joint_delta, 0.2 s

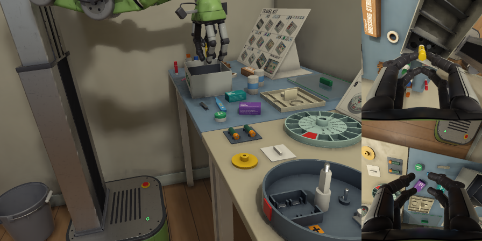R joints 22 -29 88 52 122 146 -3, 434 -340 997, 0 0 -100, -22 97 0, 24, tips 18 -20 147, 18 20 147, -18 20 147, -18 -19 146. L joints -16 -9 82 29 46 -130 84, 514 76 972, -1 1 -100, -93 -36 0, 12, tips 19 15 147, 18 -13 146, -18 -6 146, -18 5 146. Torso joints 785. Base. Camera 246 -1069 1147, 10 91 -41, 98 -16 -11

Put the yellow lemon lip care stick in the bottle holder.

R500499501500500501499501t500499500i500500500m500500500r500500500 L492510454505462561512488t500492497i500512495m500510495r500491495 B500500500
